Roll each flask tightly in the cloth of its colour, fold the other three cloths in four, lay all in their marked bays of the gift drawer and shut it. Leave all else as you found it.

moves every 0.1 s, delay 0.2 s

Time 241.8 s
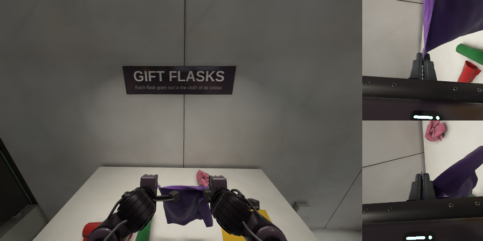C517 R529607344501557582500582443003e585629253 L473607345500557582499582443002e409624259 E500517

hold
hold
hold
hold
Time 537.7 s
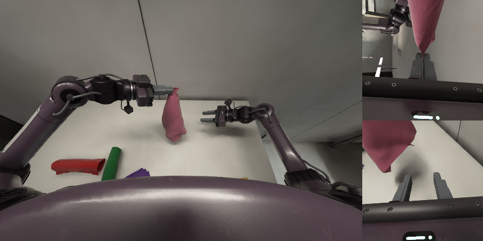C558 R529647348413544522527504596041e599606260 L492584337589531532466500594002e383586260 E500558

R498500498502496501500e502493512
hold
hold
hold
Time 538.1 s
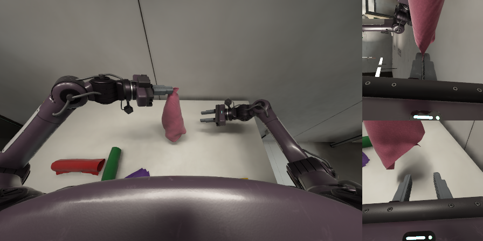C558 R528647347410541516518500598041e600603264 L492584336589531532466500594002e383586260 E500558

R500499499
Le495490502
Le489478503
Le488474503
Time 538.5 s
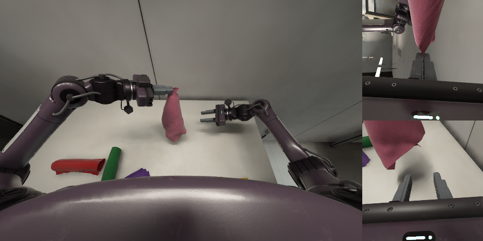C558 R528647348410541516518501598041e600603264 L492584337589531532466500594002e382584260 E500558

Le490476503
Le492478503
Le494480503
Le495481503
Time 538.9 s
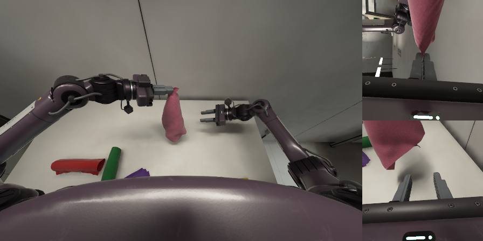C558 R528647348410541516518501598041e600603264 L492584337589532532466500594002e377572261 E500558

Le496482503
Le497485503
Le498485504
Le499485505
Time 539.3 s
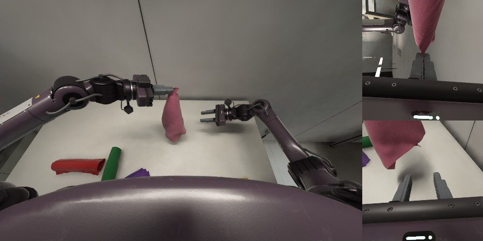C558 R528647348410541516518501598041e600603264 L492584337589531532466500594002e374564261 E500558

Le500487505
Le500489504
Le500488504
Le500488504
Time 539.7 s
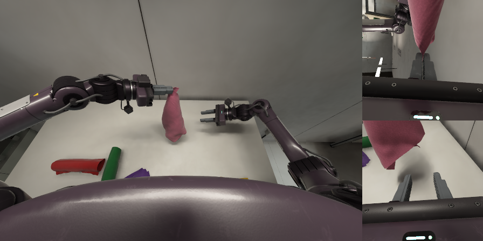C558 R528647348410541516518501598041e600603264 L492584337589531532466500594002e374558262 E500558

Le500487504
Le501489505
Le501489505
Le501489506
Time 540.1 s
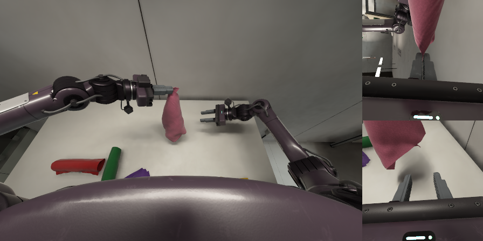C558 R528647348410541516518501598041e600603264 L492584337589531532466500594002e373552263 E500558

Le502486504
hold
L500499498500502500500
L500499498500504500500
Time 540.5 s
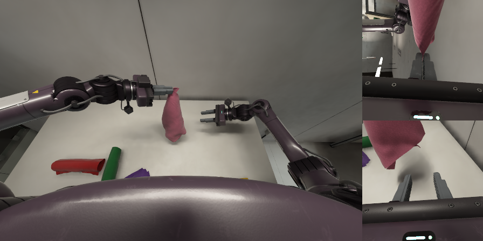C558 R528647348410541516518501598041e600603264 L492584337589531532466500594002e373547264 E500558

L500499498500506500500
L500499497500509500500
L501499497500512501500
L501498497501514501500
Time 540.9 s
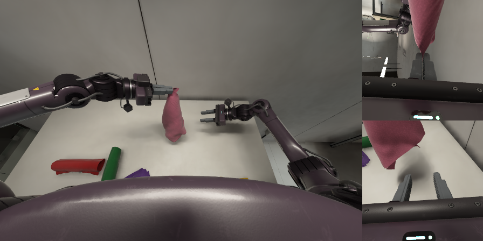C558 R528647348410541516518501598041e600603264 L492584336592531524475500597002e374547265 E500558

L501498496501515501500
L500499496500516501500
L500498496500516501500e512492521
L500498496500516500500e511491521
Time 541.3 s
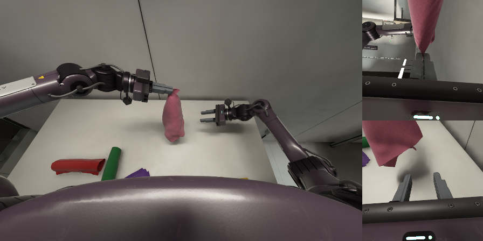C558 R528647348410541516518501598041e600603264 L492584335594533502498500600002e377546272 E500558

L499498496500515500500
L499499496501515501500
L499499496501516501500
L499499496500516501500
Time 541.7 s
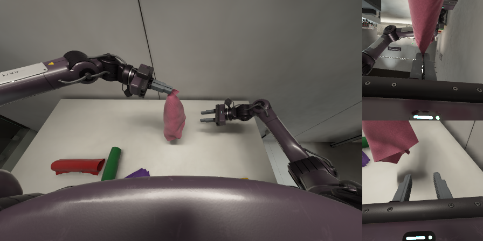C558 R528647348410541516518501598041e600603263 L492583334592534480521499598002e382542280 E500558

L499499496500516501500
L499499496501516501500
L498498496501516501500
L498498496500515501500
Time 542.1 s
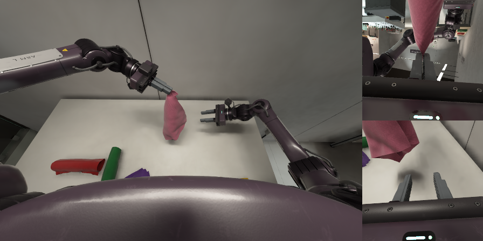C558 R528647347410541516518501598041e600603263 L491583333584535458545499589002e390537288 E500558

L498498496500515501500
L497498497501516501500
L497499497501516501500
L497499497500516501500
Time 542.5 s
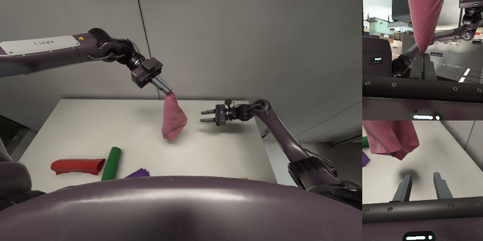C558 R528647347410541516518501598041e600603263 L490582332571536440565499576002e401530296 E500558

L497498497500515501500
L497498497500514500500
L497499497500513500500
L497499497500510501500
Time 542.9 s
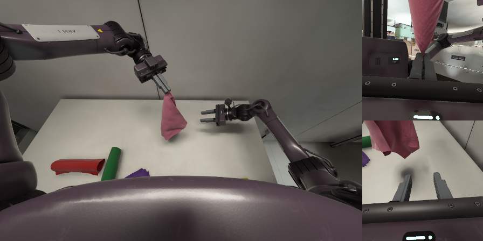C558 R528647347410541516518501598041e600603263 L488582331555537425580500559002e414525302 E500558

L497499498501506501500
L498499498501504500500
hold
hold
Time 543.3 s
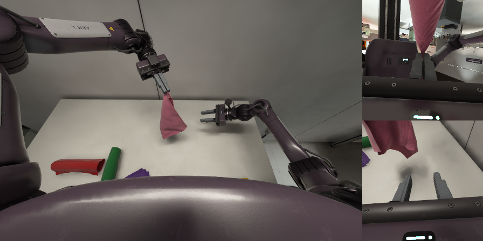C558 R528647347410541516518501598041e600603263 L488582331546538420587500550002e420524303 E500558

hold
hold
hold
hold
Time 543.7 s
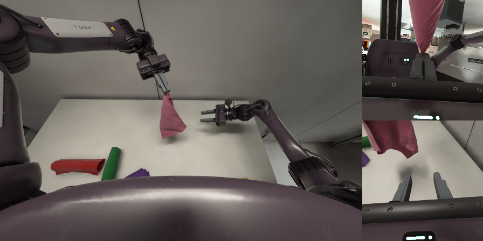C558 R528647347410541516518501598041e600603263 L488582331546538420587500550002e420524303 E500558

hold
hold
hold
L498500498
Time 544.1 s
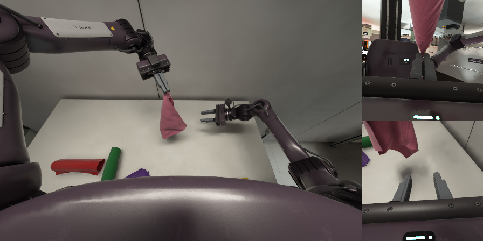C558 R528647347410541516518501598041e600603263 L488582331546538420587500550002e420524303 E500558

L498500497
hold
hold
hold
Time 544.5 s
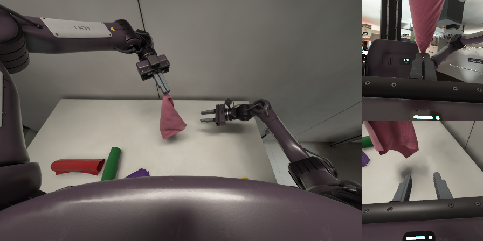C558 R528647347410541516518501598041e600603263 L487582331546538420587500550002e420524303 E500558

hold
hold
hold
hold
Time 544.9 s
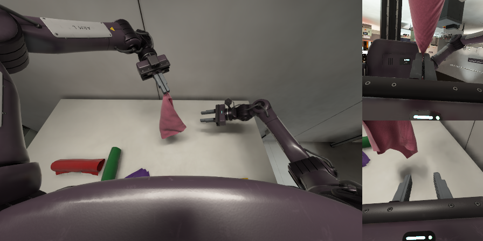C558 R528647347410541516518501598041e600603263 L487582331546538420587500550002e420524303 E500558

hold
hold
hold
hold
hold
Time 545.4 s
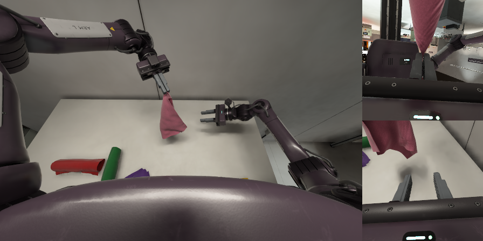C558 R528647347410541516518501598041e600603263 L487582331546538420587500550002e420524303 E500558

hold
hold
hold
hold
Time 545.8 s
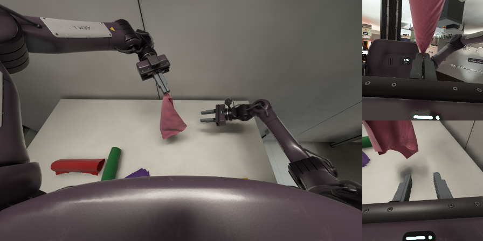C558 R528647347410541516518501598041e600603263 L487582331546538420587500550002e420524303 E500558

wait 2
R498498497501498500513
R496496495501497500500e502494507
R493494491500496500500e505491508
R491492487500493500500e505490509
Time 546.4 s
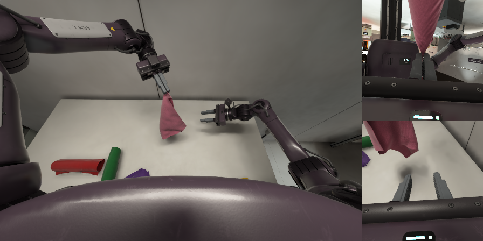C558 R528646347410540515516500599041e601602264 L487582331546538420587500550002e420523303 E500558

R488490483500491500500e505489512
R486488481500489500500e504488513
R485487479500488500500e503487514
R484486478500488500500e502487515
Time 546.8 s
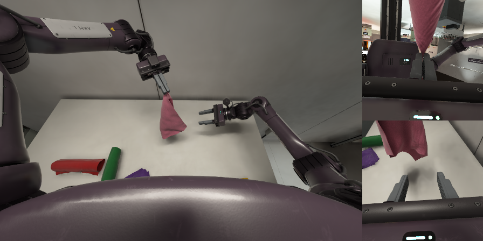C558 R523643341409541504505500600054e604597267 L487582331546538420587500550002e420524303 E500558

R485487479500488500500e501487515
R486488480500489500500e500488515
R488489482500490500500e499489514
R491491486500492500500e499489513
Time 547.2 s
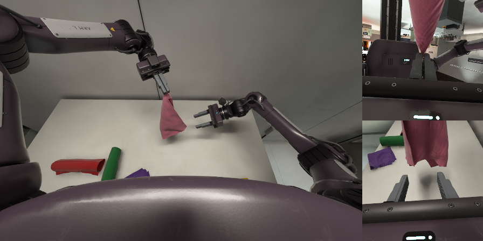C558 R517638332409540488486500599054e605592272 L487582331546538420587500550002e420524303 E500558

R494493490500495500500e499491510
R496496493500497500500e499494507
R497498496
hold
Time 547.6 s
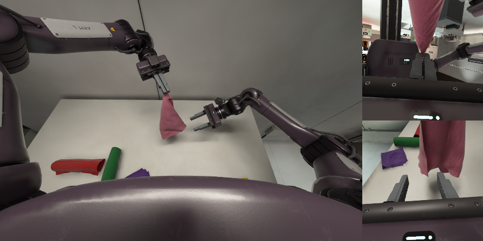C558 R513635327411541478476500597054e606588275 L487582331546538420587500550002e420524303 E500558

hold
hold
hold
hold
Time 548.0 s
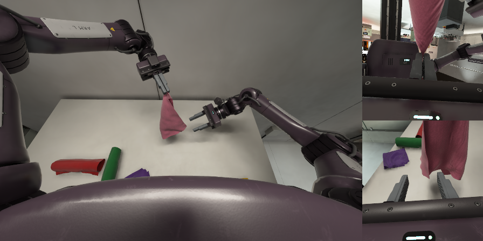C558 R513634327411540478476500597054e606588275 L487582331546538420587500550002e420524303 E500558

R499499498
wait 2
R498500498
R496501498e498497505
R492503498e497497506
R490504498e496499506
R487507497
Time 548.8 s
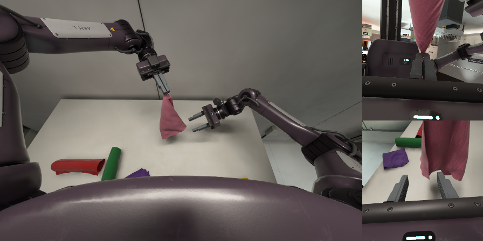C558 R511635327411540478476500597054e606587276 L487582331546538420587500550002e420524303 E500558

R485508496
R484509496
R484509496
R486508497
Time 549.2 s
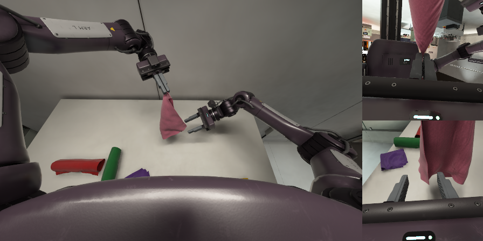C558 R505639326411540478475500597054e603589277 L487582331546538420587500550002e420524303 E500558

R489505498
R493503498
R496502498
hold
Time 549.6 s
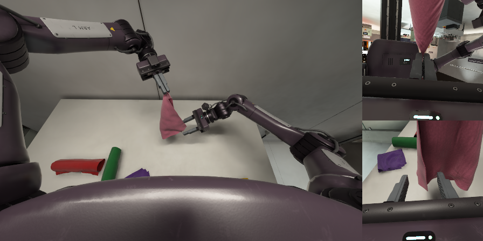C558 R500642325411540478476500597054e601591278 L487582331546538420587500550002e420524303 E500558

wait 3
R499499498500500500493
hold
hold
R500499499501500499493
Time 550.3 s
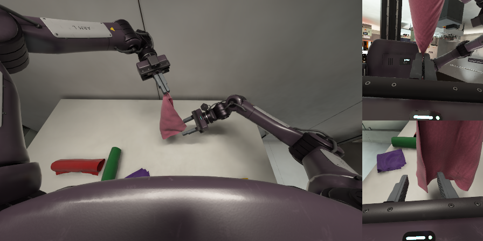C558 R500642325411540478476500597054e600592278 L487582331546538420587500550002e420524303 E500558

R500499499501500499493
R500499499500500500493
R499499498500500500493
R499499498500500500493
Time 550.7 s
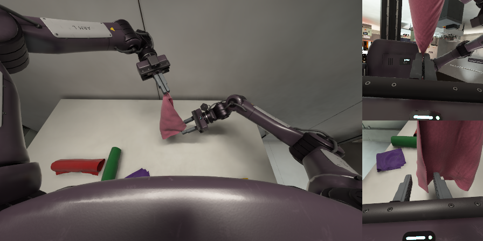C558 R500642325412541478476500597036e600591278 L487582331546538420587500550002e420524303 E500558

R500500499500500500493
R500500499500500500493
R500499498500500500493
R500499498500500500493
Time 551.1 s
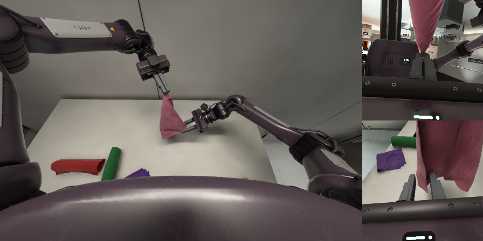C558 R500642325412541478476500597022e600591278 L487582331546538420587500550002e420524303 E500558

R500499499500500500493
R499499499500500500495
R499499499500500500496
R499499498500500500497
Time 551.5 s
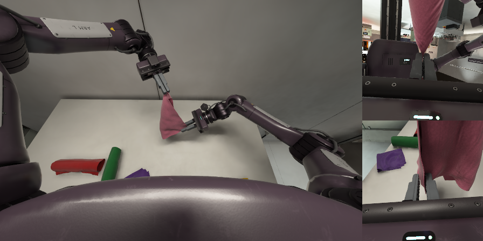C558 R500642325412541478476500597009e600591278 L487582331546538420587500550002e420524303 E500558

R500499498500500500497
hold
hold
hold
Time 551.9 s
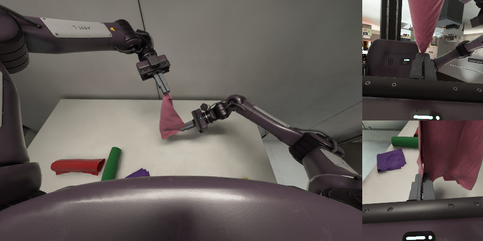C558 R500642325412541478476500597002e600591278 L487582331546538420587500550002e420524303 E500558

R499500499500500500504
hold
hold
hold
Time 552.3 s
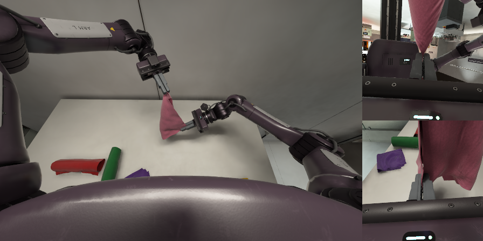C558 R500642325411541478476500597002e600592279 L487582331546538420587500550002e420524303 E500558

hold
hold
hold
hold
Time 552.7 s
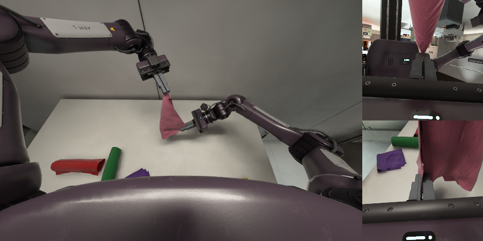C558 R500642325411541478476500597002e600592279 L487582331546538420587500550002e420524303 E500558

R501499499501501500500 L499499498500499500500
R502498499502501499500 L498499498500497500500
R502497499502502498500 L497499497500493500500
R503497501503503497500 L495499497500490500500
R505497501505505496500 L493500496500487500500
R506496501506505495500 L493500496500484499500
